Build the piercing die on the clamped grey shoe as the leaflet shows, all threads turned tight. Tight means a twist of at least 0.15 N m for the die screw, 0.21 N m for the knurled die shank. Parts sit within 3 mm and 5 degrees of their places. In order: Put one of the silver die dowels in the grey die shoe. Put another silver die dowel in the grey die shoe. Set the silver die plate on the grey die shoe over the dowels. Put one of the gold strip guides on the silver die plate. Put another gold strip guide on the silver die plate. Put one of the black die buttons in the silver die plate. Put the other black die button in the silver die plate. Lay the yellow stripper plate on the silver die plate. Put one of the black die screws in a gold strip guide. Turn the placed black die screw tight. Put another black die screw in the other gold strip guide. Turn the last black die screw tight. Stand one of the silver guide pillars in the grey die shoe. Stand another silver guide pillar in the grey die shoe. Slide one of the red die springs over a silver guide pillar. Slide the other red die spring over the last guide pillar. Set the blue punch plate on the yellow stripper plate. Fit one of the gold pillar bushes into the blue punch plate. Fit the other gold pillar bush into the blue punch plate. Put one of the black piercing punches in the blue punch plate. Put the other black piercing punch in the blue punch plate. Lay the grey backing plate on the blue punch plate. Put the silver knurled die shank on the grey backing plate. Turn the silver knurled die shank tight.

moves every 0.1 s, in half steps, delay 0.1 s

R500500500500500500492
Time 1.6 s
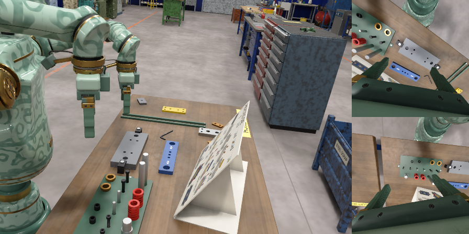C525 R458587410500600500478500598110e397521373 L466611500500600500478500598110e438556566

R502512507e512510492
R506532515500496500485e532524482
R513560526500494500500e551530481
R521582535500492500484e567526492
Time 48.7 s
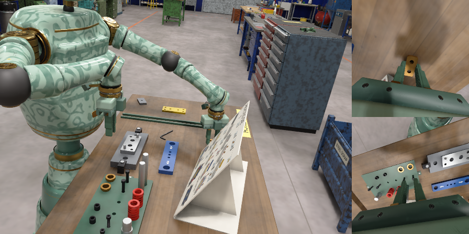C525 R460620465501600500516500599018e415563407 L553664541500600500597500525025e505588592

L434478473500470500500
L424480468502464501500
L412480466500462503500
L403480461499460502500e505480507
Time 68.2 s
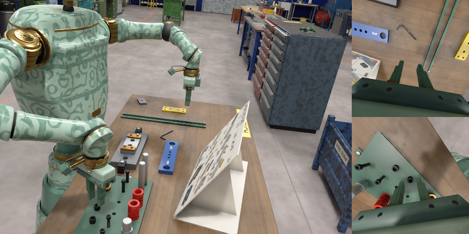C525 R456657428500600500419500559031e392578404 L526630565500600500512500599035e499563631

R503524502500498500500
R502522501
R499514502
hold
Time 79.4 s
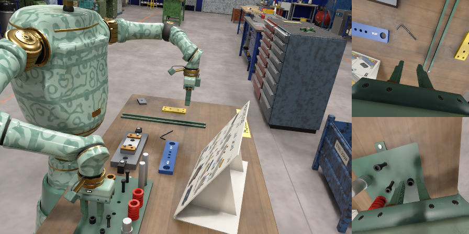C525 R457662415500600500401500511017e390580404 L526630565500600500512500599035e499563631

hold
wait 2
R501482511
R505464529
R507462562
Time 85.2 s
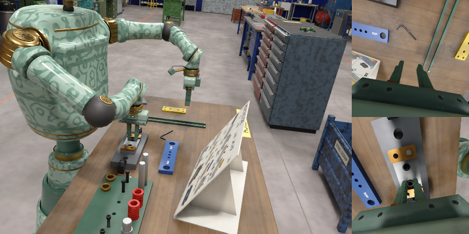C525 R470658524500600502401500511017e454596453 L526630565500600500512500599035e499563631

hold
hold
hold
hold
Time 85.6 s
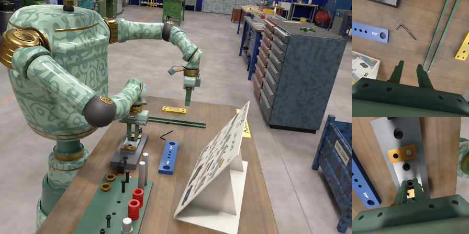C525 R470658524500600502401500511017e454596453 L526630565500600500512500599035e499563631

hold
R498500499500500500510
hold
hold
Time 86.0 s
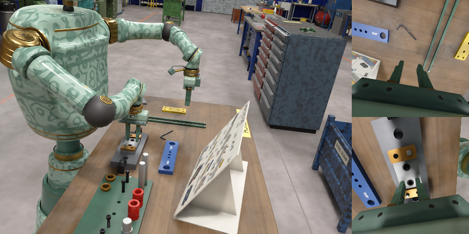C525 R470658524500600502401500511027e454596453 L526630565500600500512500599035e499563631

hold
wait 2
R498480499 L495506519500500500503
R497462490 L492516542500500500509
R497452462 L487526568
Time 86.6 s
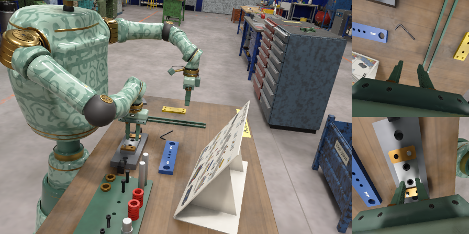C525 R470654523500600502401500511027e455593451 L526632569500600500512500599044e497564635

R495454429 L484532584500500500506
R494462408 L482536590
R491470401499500502500 L481536592500500500506
R493474400e446478419 L481536595
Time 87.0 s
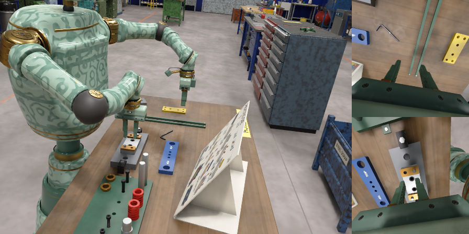C525 R469646505500600502401500511027e448585435 L522640588500600500512501599056e486567649

R493474400e438480423 L481536595500500500506
R492474397e433478427 L481536595
R491474396 L482536593501498498506
R489474397 L482536593
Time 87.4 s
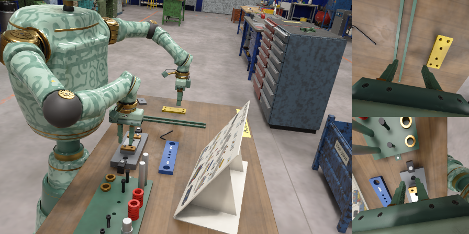C525 R468640484500600501401500511027e434581419 L518648609500600499512501599068e473567659

R491474399 L482538593500500500506
R491474399497500500500 L482542590
R492474397 L484546584
R493474400 L490546558
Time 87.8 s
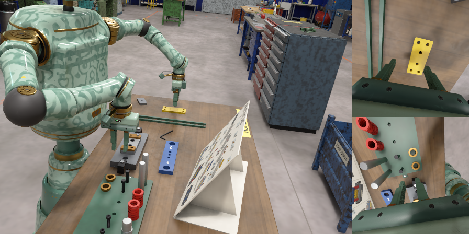C525 R466635462500600500401500510027e417575408 L514657628500600499512501599074e463566665

R492476404 L495542529
R494480421 L498526509
R495486442
R498492470 L499500502
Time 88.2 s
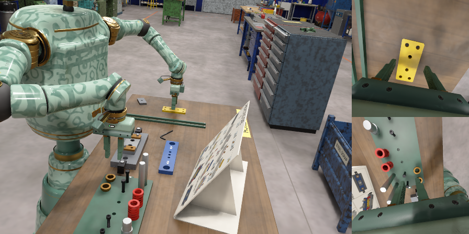C525 R465631445500600500401500510027e405572404 L514663632500600499512501599074e464567664

hold
hold
R500500500
hold
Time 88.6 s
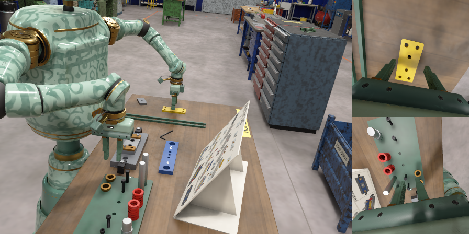C525 R465630444500600500401500511027e405572404 L514663632500600499512501599074e463566665

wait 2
L503510492
L504520488503498500500
L503524490
L501524496
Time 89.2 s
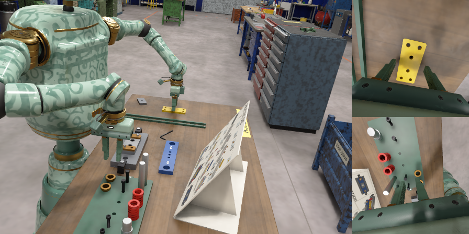C525 R465630444500600499401500511027e405572404 L514665630500600501511499599074e466568663

L498516499
hold
hold
L500498500500500500460
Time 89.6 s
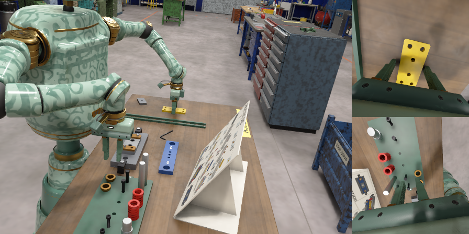C525 R465630444500600499401500511027e405572404 L514668630500600501511499599074e467569662

L500498500500500500460
L500498500498500499460
L500498500498500499490
L500498500500500500490
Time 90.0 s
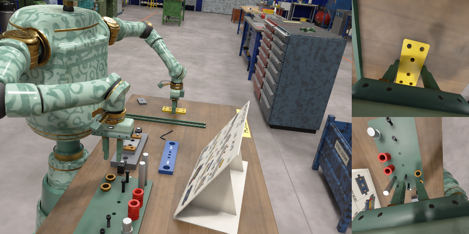C525 R465630444500600500401500511027e405572404 L514668630500600500511500599056e467569663

L500498500500500500490
hold
hold
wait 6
L496478489
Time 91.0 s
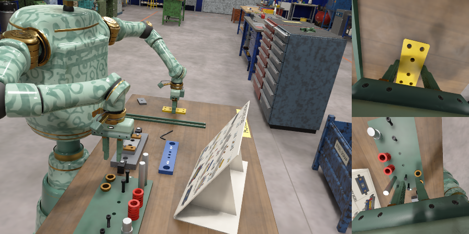C525 R465630444500600499401500511027e405572404 L514668630500600500511500599056e467569662

L491462475500502500500
L488462457500510500500
L484472446500520500500
L483480441500528500500
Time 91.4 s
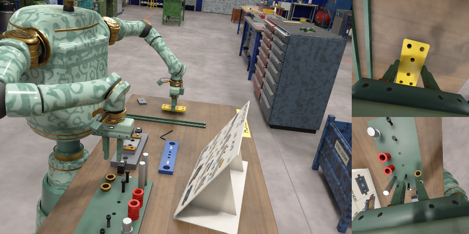C525 R465630444500600499401500511027e405572404 L512662624500600500516500599056e467568663

L483486438500534500500
L480488428500536500500
L477486416500538500500e540506475
L474486408500538500500
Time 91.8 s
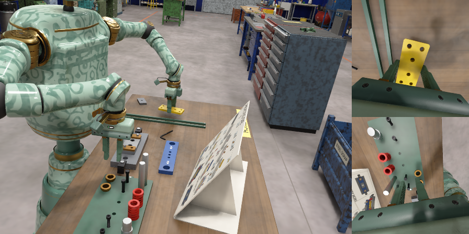C525 R465630444500600499401500511027e405572404 L509660609500600501540499592056e473570659

L475486409498538499500
L472488409497536500500
L474486410500536500500
L474486410500538500500
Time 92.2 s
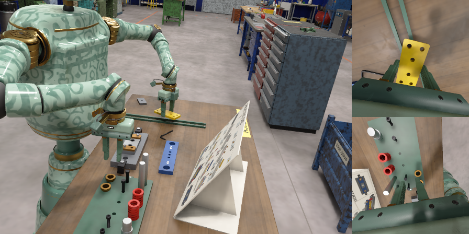C525 R465630444500600499401500511027e405572404 L503658590500600500564500577056e484573650

L475486409500538500500
L475486409500538500500e556510429
L475484409498538499500e554506423
L474484408497538500500
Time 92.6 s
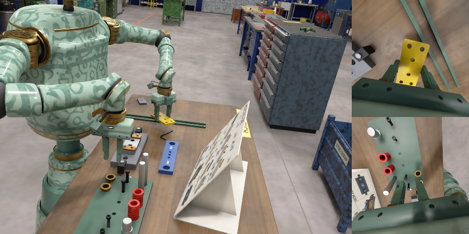C525 R465630444500600499401500511027e405572404 L498656570500600500583499556056e496575635

L472486409499536502500
L474486410500536500500
L475486412498538499500
L474486410498538499500
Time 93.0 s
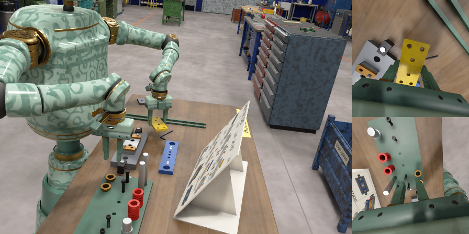C525 R465630444500600499401500511027e405572404 L493653550500600500595500531056e504577617

L475486409500536500500
L475484409500536500500
L474484413498536499500
L479488430498530499500
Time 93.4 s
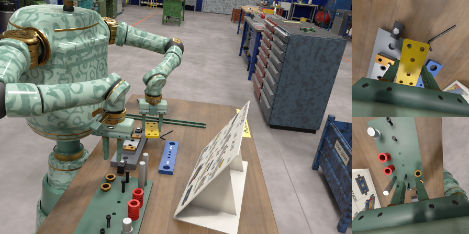C525 R465630444500600499401500511027e405572404 L488651531500600500600500504056e508577596

L484490449498522499500
L491492473
L496494492499504502500
hold
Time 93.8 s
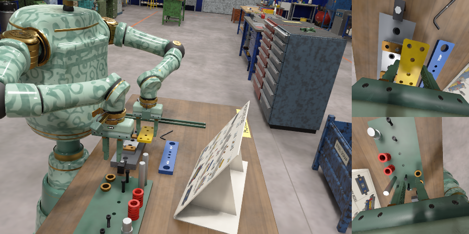C525 R465630444500600500401500511027e405572404 L485650521501600499600499490056e508578589

hold
hold
hold
hold
hold
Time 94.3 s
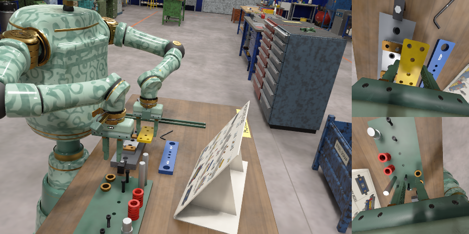C525 R465630444500600500401500511027e405572404 L485650522500600499599500490056e508578589

hold
L500496500501500498500
L496496499
L478496495
L458496492
L440498488
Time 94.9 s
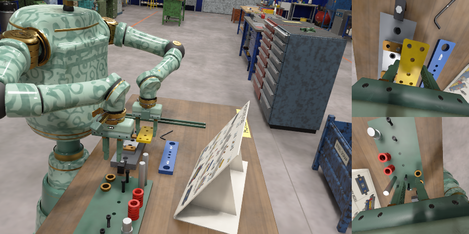C525 R465630444500600500401500511027e405572404 L482650521500600500599499490056e507578586

L433498485
L450506489500502503500
L474512495
L490510500
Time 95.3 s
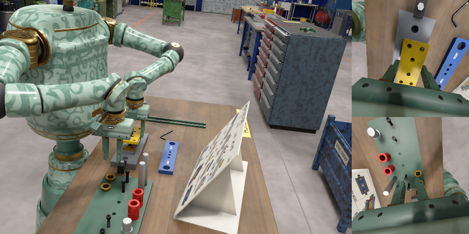C525 R465630444500600500401500511027e405572404 L471651518500600500599500489056e506579579

R499498502
hold
hold
hold
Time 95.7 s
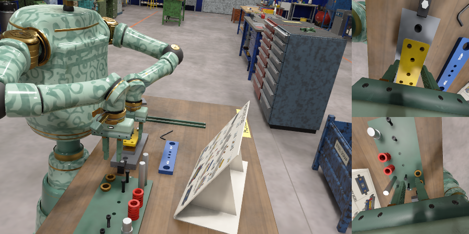C525 R465630444500600500401500511027e405572404 L470653518499600500599501489056e506580579

L500498500
L500500500
L500504500
L499508502
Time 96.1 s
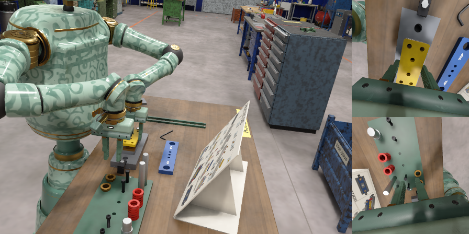C525 R465630444500600500401500511027e405572404 L471653518499600500599501489056e506581579

L499508502
L499510502
L499512502
L499514502
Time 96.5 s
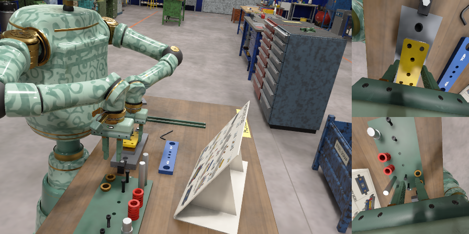C525 R465630444500600499401500511027e405572404 L470655518499600499599501489056e505582579

L500512500
L499496502500500500500
hold
L500496500
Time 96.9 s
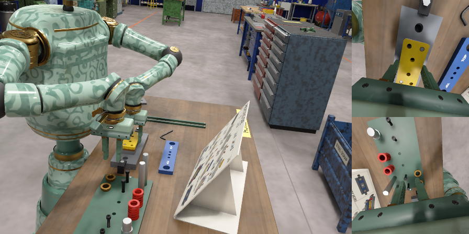C525 R465630444500600500401500511027e405572404 L470656518500600501599500489056e505582578

hold
hold
hold
L500496500498500499510
L500500500497498500500
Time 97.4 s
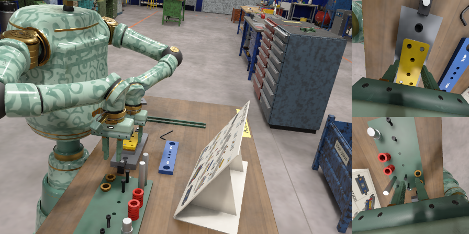C525 R465630444500600500401500511027e405572404 L470656518500600501599500489056e505582579

hold
L500502500500500500500
L500500500
hold
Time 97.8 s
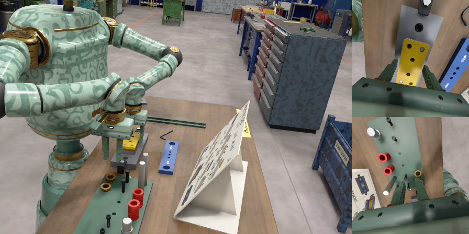C525 R465630444500600500401500511027e405572404 L471656518500600500599500489066e505582579

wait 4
L499500502
hold
hold
R500500497 L500496500
R501508483500496500500 L499480502
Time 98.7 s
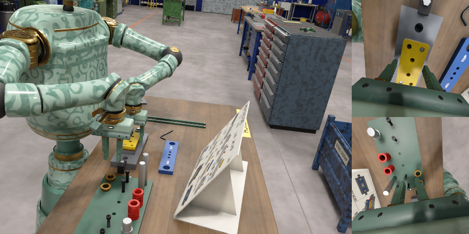C525 R465630444500600500401500511027e405572404 L471656518500600500599500489066e505582579

R503516464500492500500 L503464505
R505526443500486500500 L520454526
R507532424500482500500 L540452549
R509536415500480500500 L553460568
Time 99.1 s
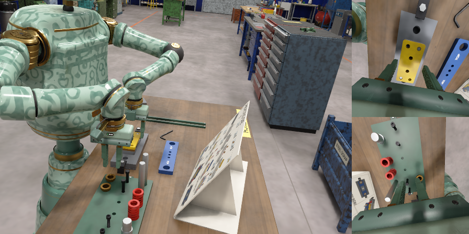C525 R466635434500600500400500503027e400574404 L474648522500600500599500489066e508575586

R509540415500480500500 L559468577500500500500
R507544417501480498500 L560472578
R506546425500482497500 L560474578
R504546450 L563474578
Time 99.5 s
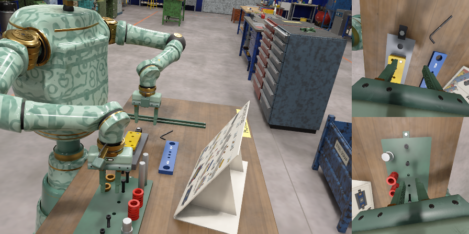C525 R468642418499600500401499490027e398576404 L485642536500600499599500489066e508570603

R503540477 L563474578
R501524493 L562474580500500500500
L560474578
L560474578
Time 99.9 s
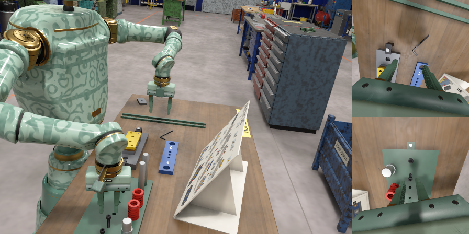C525 R469651411500600500401500485027e398579404 L500636554500600498599500489066e501565628

L558474574
L548480561
L536484544
L520492523
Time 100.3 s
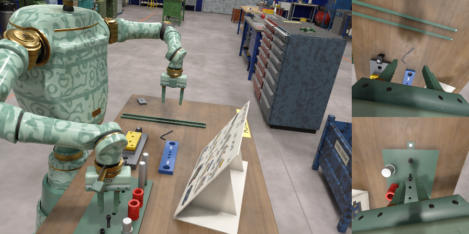C525 R469651411500600499401500485027e398579404 L511631569500600499599500489066e494563639

hold
hold
hold
R500512500500498500500
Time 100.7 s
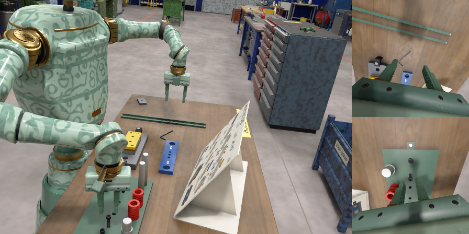C525 R469651411500600499401500485027e398579404 L512631571500600499599500489066e494563640

R500522500
R500526500
R498524499
R498516499
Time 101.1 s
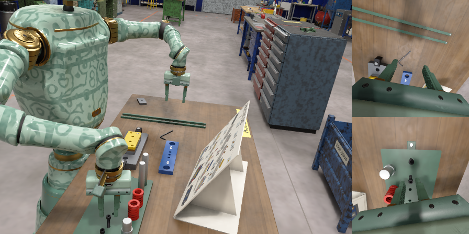C525 R469655411500600500401500484027e399581405 L512631571500600499599500489066e494563640

hold
hold
R499498502500500500473
hold
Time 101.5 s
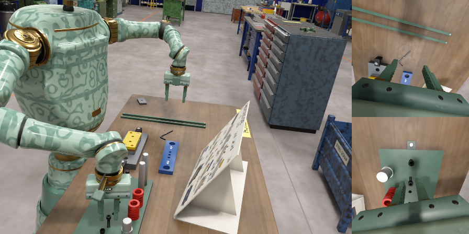C525 R469657411500600499401500484027e399581405 L512631571500600499599500489066e494563640

hold
hold
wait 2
R500478500
R501456506
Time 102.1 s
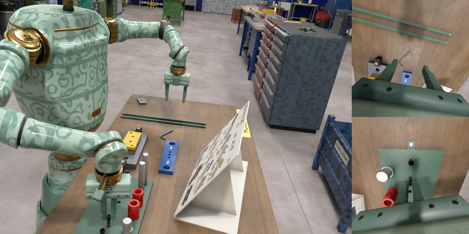C525 R469656411500600499401500484012e399581405 L512631571500600499599500489066e494563640

R502438527
R502434550500498500500
R503446567500490500500
R503466577502482501500
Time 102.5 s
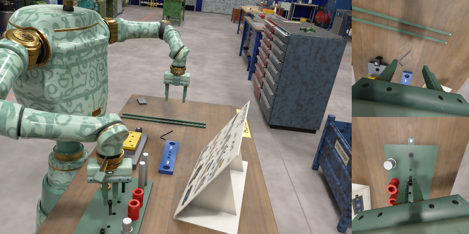C525 R469645416501600499401501484012e398577404 L512631570500600499599500489066e494563640

R503480587502474501500
R504486595500468503500
R505490601500468503500e548502510
R505492606500472500500
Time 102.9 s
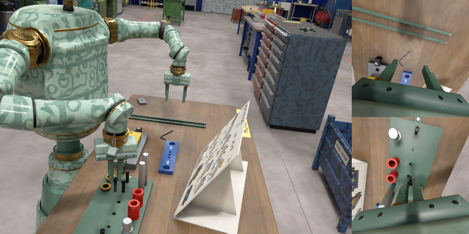C525 R470639437500600499407500464012e407577405 L512631570500600499599500489066e494563640

R506492609500474500500
R504492608502474501500
R505492606502474501500
R505492606500474500500
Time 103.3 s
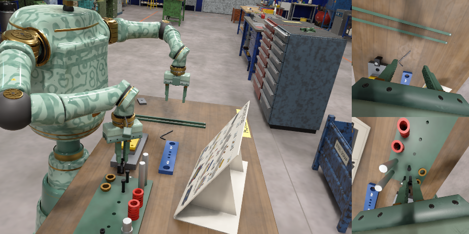C525 R471638460500600499416499446012e421579411 L512631571500600499599500489066e494563640

R506492609500474500500
R506492609503474500500
R504492608503474500500
R504492605502474501500
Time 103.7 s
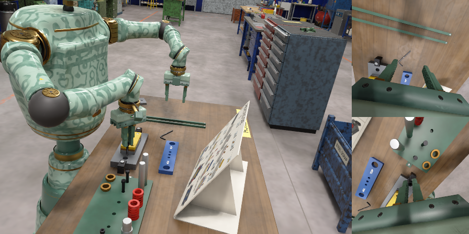C525 R472636483500600500428500431012e438580422 L513631571500600499599500489066e494563640

R504498595500476500500
R504506582500478500500
R502520558503486500500
R500530536e509536527
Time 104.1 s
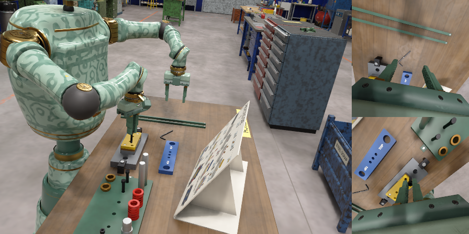C525 R473637502499600499440499420012e449581435 L513631571500600499599500489066e494563640

R499524514 L498498499
hold
hold
hold
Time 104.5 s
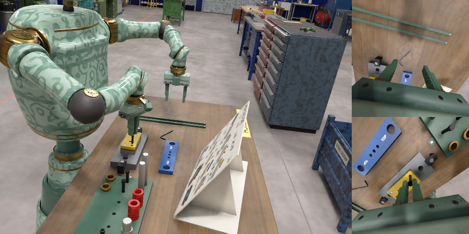C525 R473641505500600501441500419012e449585436 L512631571500600499599500489066e494563640

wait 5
R499502502498500499500
R498506503
R496508505500498497500
R498510503
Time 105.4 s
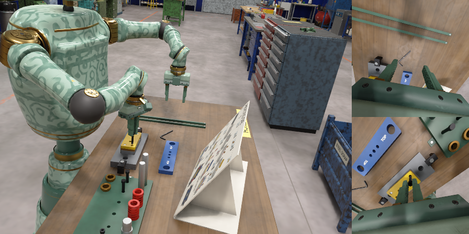C525 R472642506500600500441500419012e449586437 L512631571500600499599500489066e494563640

R498510499
R498510499
R500510500
R500510500
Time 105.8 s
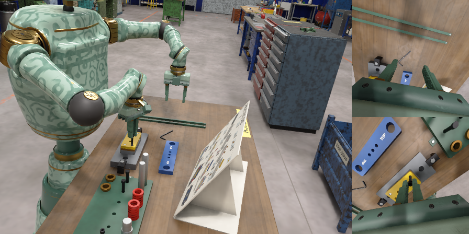C525 R472644506501600500442501419012e449588437 L512631571500600499599500489066e494563640

R499510502
R497510500
R500510500
R500510500
